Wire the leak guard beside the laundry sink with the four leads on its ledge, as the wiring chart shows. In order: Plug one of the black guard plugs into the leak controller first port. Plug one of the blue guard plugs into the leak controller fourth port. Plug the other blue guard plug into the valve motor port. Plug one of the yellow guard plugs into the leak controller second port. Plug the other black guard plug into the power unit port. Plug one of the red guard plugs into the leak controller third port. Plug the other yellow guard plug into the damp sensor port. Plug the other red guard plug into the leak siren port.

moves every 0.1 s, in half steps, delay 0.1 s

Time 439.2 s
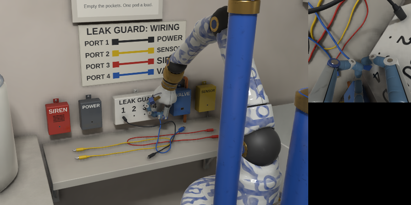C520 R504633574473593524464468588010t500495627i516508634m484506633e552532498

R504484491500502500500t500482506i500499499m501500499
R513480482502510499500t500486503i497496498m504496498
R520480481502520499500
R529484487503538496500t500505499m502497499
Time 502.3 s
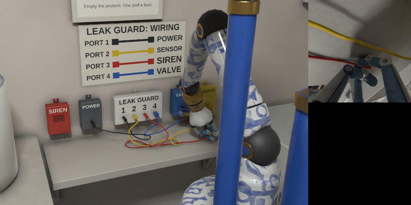C520 R554651561535593514586463534013t500529602i507499630m491499630e543534497

Ri486499490
Rm516501489
Rt500500501
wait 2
R493480499500496500500
R484458495500492500500
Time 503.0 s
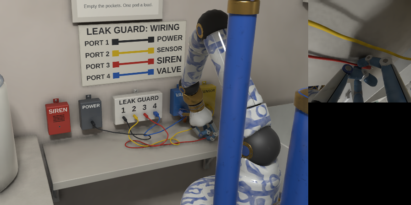C520 R554651561535593514586463534013t500529603i507499630m491499629e543534497

R469428491498484501500
R454406490498478501500
R442394487498474501500
R435396486498470501500
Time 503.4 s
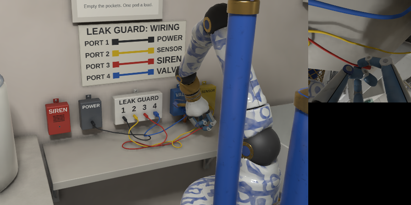C520 R548638560532593518582463543013t500529602i507499630m491499629e547529488

R432398485498468501500
R429400484498468501500
R421408482498466501500
R412420482497462499500
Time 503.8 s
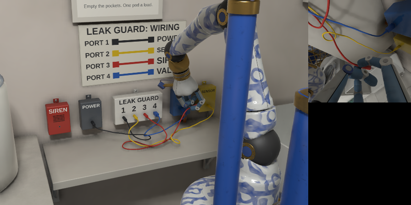C520 R534616556527593524571464560013t500529602i507499630m491499629e553523477

R400436479497458499500
R391450475498456501500
R385466473498454501500
R384478474496452502500
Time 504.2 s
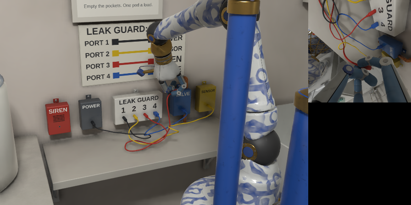C520 R514602552519594530550465579013t500529603i507499630m491499629e553523473

R384488474496452502500
R383492472498454501500
R380498471498456501500
R381508473498458501500
